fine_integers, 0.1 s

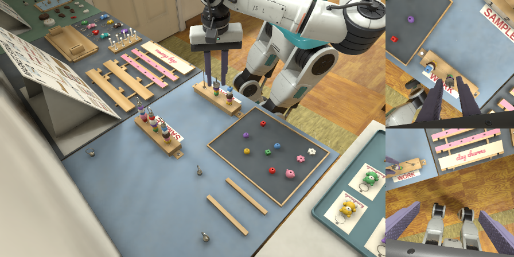R 367 69 262, 0 0 -100, 0 -100 0, 128. L 443 294 81, 0 -1 -100, 95 -32 0, 29. Base. Camera 650 843 565, -13 -63 -77, -95 30 -8
36670,6855,26159,-31415,12,-20,12800,44264,29447,8118,25479,18308,-114,2935,0,0,0

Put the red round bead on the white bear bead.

36652,6847,26167,-31414,12,-23,12800,44015,31790,11254,25805,17868,-122,2935,-3,-3,0
